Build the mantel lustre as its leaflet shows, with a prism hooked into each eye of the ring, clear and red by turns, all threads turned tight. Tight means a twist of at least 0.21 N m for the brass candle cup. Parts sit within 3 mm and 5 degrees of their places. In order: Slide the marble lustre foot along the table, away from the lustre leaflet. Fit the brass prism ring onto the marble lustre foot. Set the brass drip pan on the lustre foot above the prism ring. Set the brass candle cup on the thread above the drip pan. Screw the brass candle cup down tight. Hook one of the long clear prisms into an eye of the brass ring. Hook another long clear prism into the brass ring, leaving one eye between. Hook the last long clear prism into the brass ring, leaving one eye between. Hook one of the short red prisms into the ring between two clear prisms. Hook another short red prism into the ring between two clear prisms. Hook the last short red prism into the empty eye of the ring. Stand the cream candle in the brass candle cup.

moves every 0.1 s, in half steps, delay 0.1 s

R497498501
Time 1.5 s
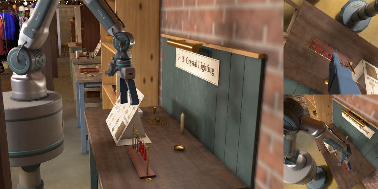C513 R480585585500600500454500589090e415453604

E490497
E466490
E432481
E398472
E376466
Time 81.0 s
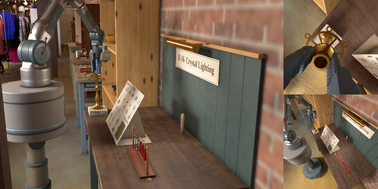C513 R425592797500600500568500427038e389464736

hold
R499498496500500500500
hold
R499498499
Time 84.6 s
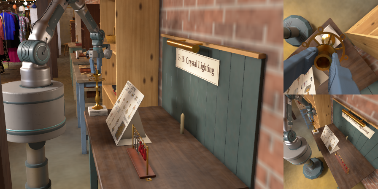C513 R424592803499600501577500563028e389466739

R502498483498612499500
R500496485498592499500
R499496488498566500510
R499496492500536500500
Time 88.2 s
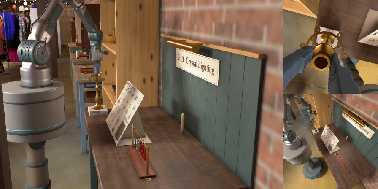C513 R423592796500600500528500404039e388463736

R508496502502432501500
R502498501501462498500
R499498499
hold
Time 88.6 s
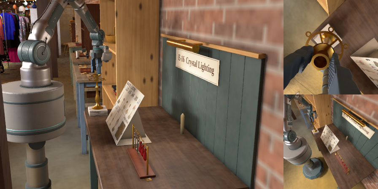C513 R425592797500600500572500430039e389464736

hold
R497498500500502500485
R496498501
hold
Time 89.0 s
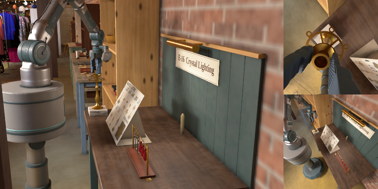C513 R425592798501600500572500431038e389464736

R499496496500504500500
R497496494500524500500
R494496491500548500500
R490496491500580500500
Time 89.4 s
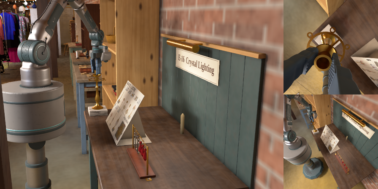C513 R424592798500600500567500426028e389464736

R487496490500604500500
R486496493500616500500
R485496496500618500500
R484496499500620500500
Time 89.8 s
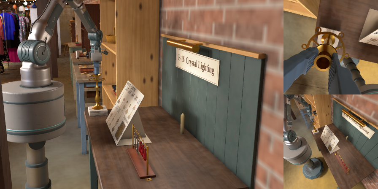C513 R422592797501600500506500400028e388463736

R486496502500620500500
R487496505501618502500
R490496507501618502500
R493496510501618501500
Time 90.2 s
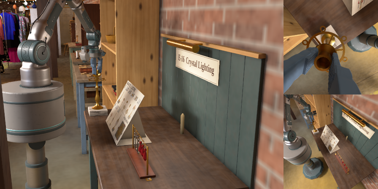C513 R419592798501600500429500429028e386463736

R495496511500620500500
R498496512500620500500
R502496512502618498500
R505496512502618498500
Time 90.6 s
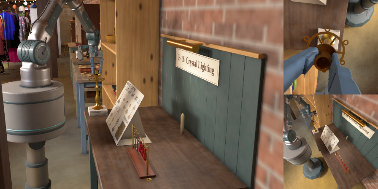C513 R418592801500600499400500507028e386464738

R507496510502618499500
R511496508502618499500
R512496505502618499500
R514496501501620498500
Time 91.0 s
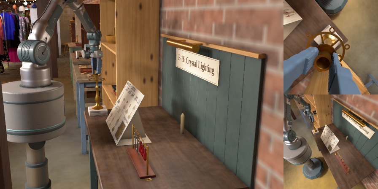C513 R419592803500600499438500579028e387466740

R516496499501620498500
R515496496500618498500
R516496492500618498500
R514496489500618498500
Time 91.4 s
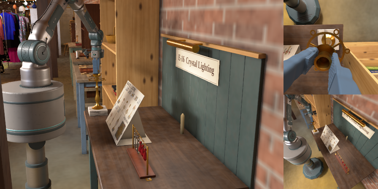C513 R422592804499600500519500598028e388466740

R512496488499614498500
R508496487499594498500
R505496489499572499500
R505496489498552499500
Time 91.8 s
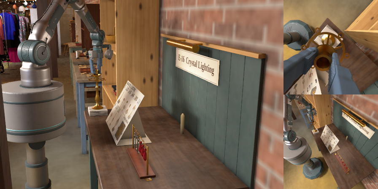C513 R425593803499600501586500551028e390466739

R503496490498540499500
R501496492498528499500
R502496494498518499500
R502496494
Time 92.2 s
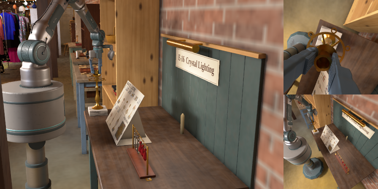C513 R425593802500600500596500529028e390466739

R501496496500504500500
hold
hold
R501496496500500500490
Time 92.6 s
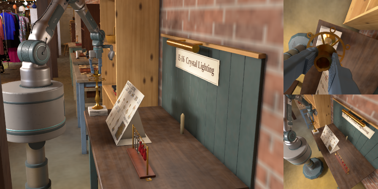C513 R425593802500600500597500525028e390466739

hold
hold
hold
hold
R501496496500506500500
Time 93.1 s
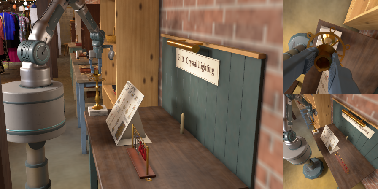C513 R425593802500600500597500525028e390466739

R501496494500512500500
R501496494500516500500
R501496494500514500500
R501496494500510500500
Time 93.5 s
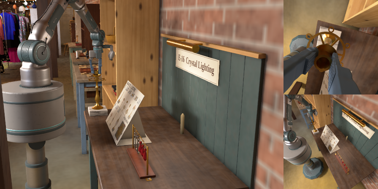C513 R425593801500600500599500517028e390466739

hold
hold
R499496496500500500500
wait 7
R499496496500500500512
hold
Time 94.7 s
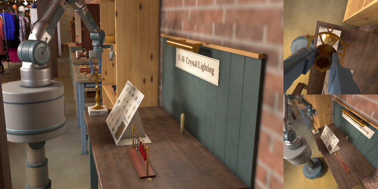C513 R425593801500600500599500514028e390466738

R501498496
R502498498
R504498499
R504496499
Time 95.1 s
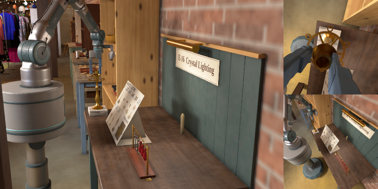C513 R426593801500600500599500514040e390466739

hold
hold
hold
R498474498
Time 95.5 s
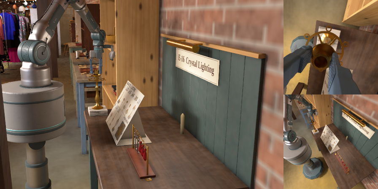C513 R426592801500600500599500514040e390466739

R501452492
R508456471498494498500
R519480442494486497480
R527508407491476494500
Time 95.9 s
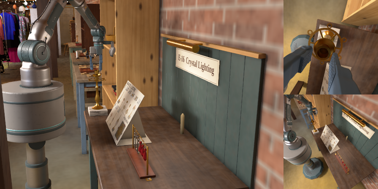C513 R427586798501600499599500517040e389463735

R531524382491468494500
R530532367492462492500
R531528365492458491500
R531528366492454493500
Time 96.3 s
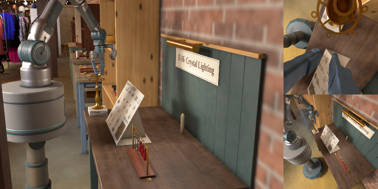C513 R434591775506600494592497540020e390459727

R531528366492454494500
R530528367492452493500
R530528367493452495500
R528526367497456497500
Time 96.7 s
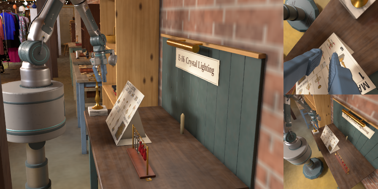C513 R440597748513599493573495568020e393455717

R531526367500464497500
R531526368505474496500
R529528370506482495500
R529528370507488493500
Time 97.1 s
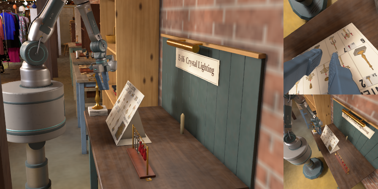C513 R447603721516599498555493583020e400454705

R530528370506490491500
R533528373507492489500
R535526373505492485500
R538524373501490483500
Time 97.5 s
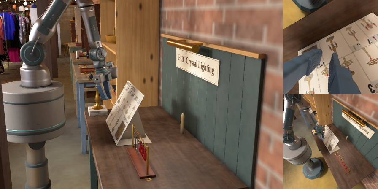C513 R454612692523597506547483587020e412458686

R538524369498486480500
R539528368495482478500
R538532370492478477500
R539536373490474474500
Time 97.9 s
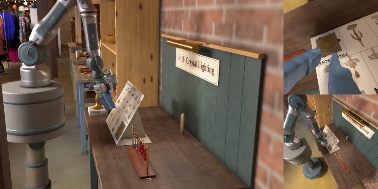C513 R462618666535593509533479592020e420465665

R539538374488472472500
R539542375487472471500
R538544375487474471500
R539548377484476469500
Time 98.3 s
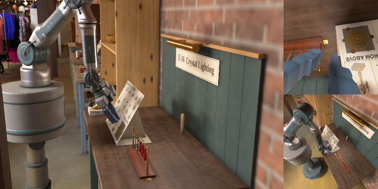C513 R468626644549587511512481597020e424474647

R539550378482476469500
R538550387480480473500
R534546401482484475500
R526536427486488480500
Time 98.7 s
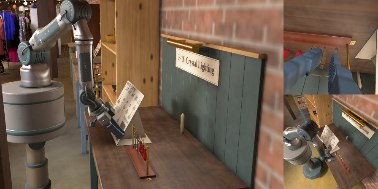C513 R477636620563577510493492599020e424491625

R518526449488492486500
R508512473
R501502490496500498500
hold
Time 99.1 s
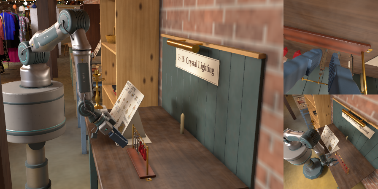C513 R480641611569572509487499599020e423501616

hold
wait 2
R498498502
R498498504
hold
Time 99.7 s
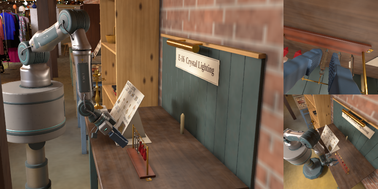C513 R480641610569572509488500599020e423501616

R496498503
hold
hold
R514508502
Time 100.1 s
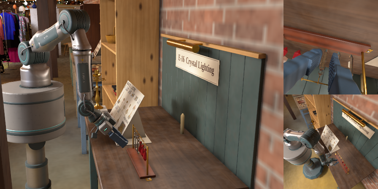C513 R480641611569572509488500599020e424501616

R532518504
R546526505
R550524506
R546518505
